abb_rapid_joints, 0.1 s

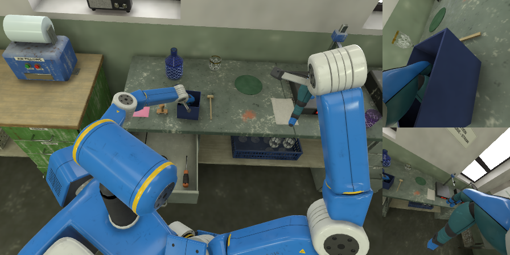R joints 121 72 -51 81 93 -115 40, 472 -240 855, 0 0 -100, 100 0 0, 96, tips 15 -12 123, 21 106 124, 4 106 125. L joints 71 41 -87 48 73 -43 25, 754 294 204, -10 20 -97, -99 7 12, 27, tips 16 -18 107, 16 -75 107, 6 -44 74. Torso joints 666. Base. Camera -35 -234 1317, 51 31 -81, 57 -82 5
T_ROB_R: MoveAbsJ [120.9,71.7,-51.2,81.3,93.5,-115.4,39.6], vmax, fine, tool0;
T_ROB_R: g_MoveTo 96.0;
T_ROB_R: Set_thumb [15.0,-12.0,123.1];
T_ROB_R: Set_index [21.2,105.6,124.3];
T_ROB_R: Set_middle [4.0,106.3,125.3];
T_ROB_L: MoveAbsJ [70.9,41.5,-87.3,48.2,73.0,-42.9,25.1], vmax, fine, tool0;
T_ROB_L: g_MoveTo 26.8;
T_ROB_L: Set_thumb [16.4,-17.7,107.0];
T_ROB_L: Set_index [16.3,-75.1,107.3];
T_ROB_L: Set_middle [6.1,-43.8,74.1];
Set_torso [666.4];
Set_base [0.0,0.0,0.0];

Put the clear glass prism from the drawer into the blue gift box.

T_ROB_R: MoveAbsJ [120.6,71.9,-51.2,81.7,93.6,-115.3,39.8], vmax, fine, tool0;
T_ROB_L: MoveAbsJ [73.5,43.3,-88.7,51.0,74.3,-44.4,26.0], vmax, fine, tool0;
T_ROB_L: g_MoveTo 27.3;
T_ROB_L: Set_thumb [15.5,-17.1,107.1];
T_ROB_L: Set_index [16.3,-75.2,107.4];
T_ROB_L: Set_middle [6.1,-43.6,73.6];
Set_torso [667.9];
Set_base [0.0,-0.3,0.0];
